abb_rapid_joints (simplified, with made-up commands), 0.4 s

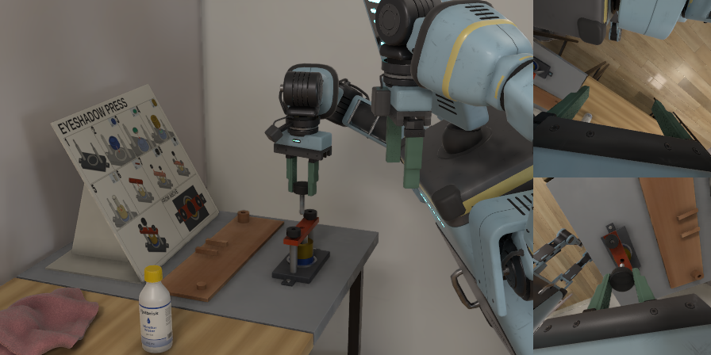R joints 138 54 -79 124 114 -105 -161, 384 -227 182, 0 0 -100, 82 -57 0, 36. L joints 18 133 65 111 -30 107 -119, 284 231 370, 0 0 -100, 0 100 0, 110. Torso joints 374. Base. Camera 519 1249 693, -4 -95 -31, -100 4 -1
T_ROB_R: MoveAbsJ [138.1,53.6,-79.2,123.5,114.2,-104.9,-160.9], v10, fine, tool0;
T_ROB_R: g_MoveTo 35.8;
T_ROB_L: MoveAbsJ [18.1,133.4,64.8,110.6,-30.2,106.7,-118.9], v10, fine, tool0;
T_ROB_L: g_MoveTo 110.0;
Set_torso [373.9];
Set_base [0.0,0.0,0.0];

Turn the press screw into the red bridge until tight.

T_ROB_R: MoveAbsJ [135.0,54.8,-80.1,125.9,110.9,-102.7,-160.7], v80, fine, tool0;
T_ROB_R: g_MoveTo 30.3;
Set_base [-0.2,-0.1,0.0];
